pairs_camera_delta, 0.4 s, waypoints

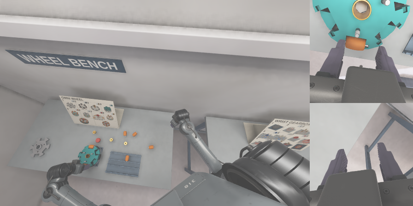R 162 162 816, 0 42 91, 81 -53 24, 56. L -506 447 731, -1 41 91, 99 10 -4, 57. Base. Camera 1809, 0 -42 -91

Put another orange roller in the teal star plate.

R: position x=+1 y=+0 z=+0 | L: position x=+141 y=-34 z=+17 rotation rx=-0.3 ry=-1.9 rz=-4.4 | base forward=+0 left=+0 turn_left=+0.0
